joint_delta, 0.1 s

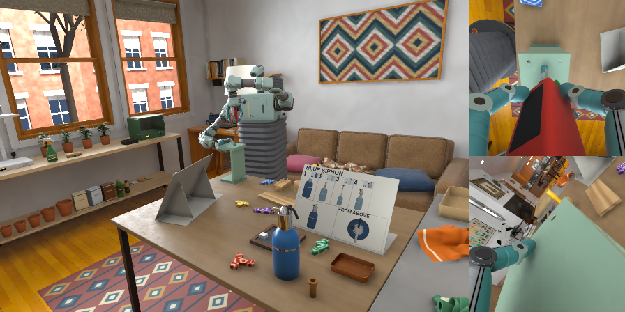R joints 37 33 -47 94 -73 49 -92, 500 -1 233, 17 98 -10, 12 -12 -99, 8, tips 0 -22 146, 1 5 144, -8 4 142. L joints 114 10 -96 76 -107 117 44, 506 20 421, 1 3 -100, 94 33 2, 38, tips 0 24 144, 20 -20 145, -29 -5 145. Torso joints 409. Base. Camera 2244 937 705, -85 -46 -26, -46 89 -7

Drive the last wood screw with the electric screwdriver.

R511509484504480496520536t499540474i464474446m536480459 L502536525601505497567486t500463474i458532459m550518458 B500500500
